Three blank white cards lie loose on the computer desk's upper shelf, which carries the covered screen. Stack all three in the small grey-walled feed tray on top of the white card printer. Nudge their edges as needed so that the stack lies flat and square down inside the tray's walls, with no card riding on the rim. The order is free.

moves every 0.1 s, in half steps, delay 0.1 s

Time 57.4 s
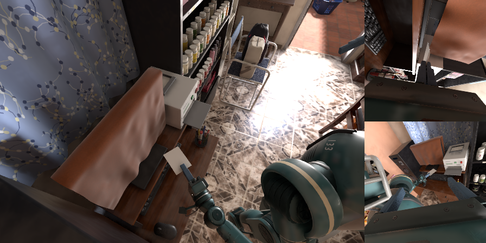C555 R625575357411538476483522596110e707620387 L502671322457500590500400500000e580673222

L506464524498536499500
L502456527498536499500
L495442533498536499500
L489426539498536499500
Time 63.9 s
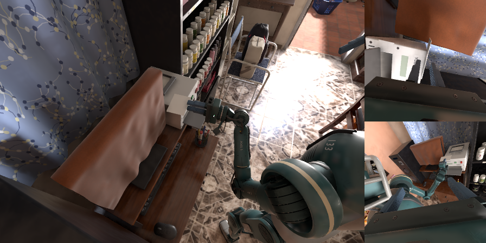C555 R625575357411538476483522596110e707620387 L508640374405501532499400500025e567692303

L478498500501498503476
L485500500
L496500500
hold
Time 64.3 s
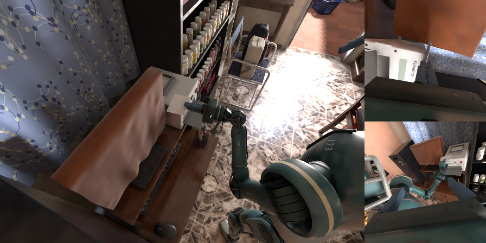C555 R625575357411538476483522596110e707620387 L505640374405500531500400500001e566692303

L502496501
L505484509497504497500
L508468518497506492500
L500458532493506484500e498468570
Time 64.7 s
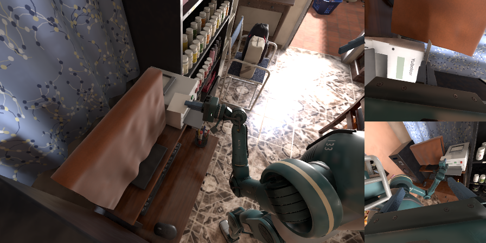C555 R624575357411538476483522596110e707620387 L506636376406503534498400501000e566691308

L491454548489508478500e493450592
L481456559487508473500e493436603
L470462563488508471500e488424599
L454468566488508471500e476420585
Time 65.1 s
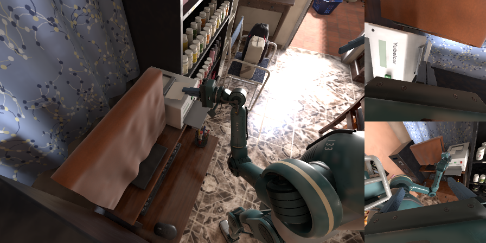C555 R625575357411538476483522596110e707620387 L502627388410523537479403510000e564677328

L442476563489506474500e467420571
L439484555491504479500e464432552
L443490546493504484500
L457494532496504488500
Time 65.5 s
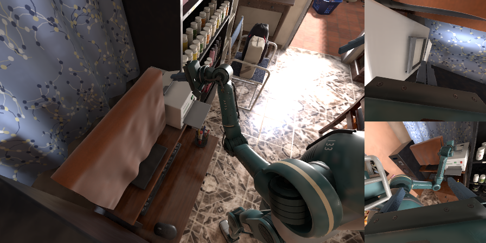C555 R625575357411538476483522596110e707620387 L489623400417540538464409518000e557662341

L470496520499502493500
L485500511
hold
L498502499
